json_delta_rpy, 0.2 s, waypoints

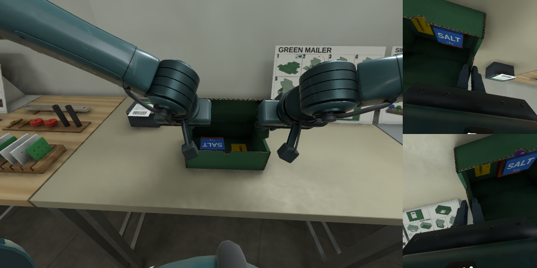R 482 -112 135, 65 7 -75, -9 100 1, 12. L 459 100 136, 66 8 -75, -12 99 0, 8. Base. Head 9 38. Camera 114 13 382, 78 12 -62, 15 -99 0

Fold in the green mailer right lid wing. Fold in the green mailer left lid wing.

{"right": {"position": {"x": 0.7, "y": 0.0, "z": 1.3}, "rotation": {"roll": -0.1, "pitch": -0.2, "yaw": -0.3}, "grip": 0.16}, "left": {"position": {"x": 1.0, "y": 0.2, "z": 1.8}, "rotation": {"roll": -0.1, "pitch": -0.3, "yaw": 0.2}, "grip": 0.16}, "base": {"forward": 0.1, "left": 0.3, "turn_left": 0.0}, "head": {"pan": -0.6, "tilt": -0.3}}
